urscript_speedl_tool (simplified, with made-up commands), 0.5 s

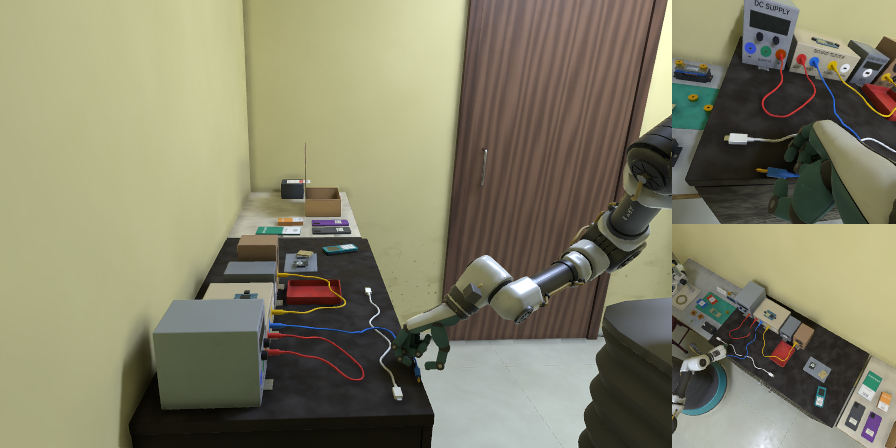R 167 529 757, -12 93 -33, -94 0 35, 12, tips 17 28 106, 18 66 108, 6 43 74, -10 40 66, -22 39 59. Base. Camera 538, 0 30 96, 100 -1 0

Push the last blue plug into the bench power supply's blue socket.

speedl(in_tool([-0.005, 0.001, 0.019, 0.00, 0.00, 0.00]), a=5)
rq_move(222)
set_thumb([0.000, 0.000, 0.000])
set_index([0.000, 0.000, 0.000])
set_middle([0.000, 0.000, 0.000])
set_ring([0.000, 0.000, 0.000])
set_little([0.000, 0.000, 0.000])
set_base([0.000, 0.000, 0.000])
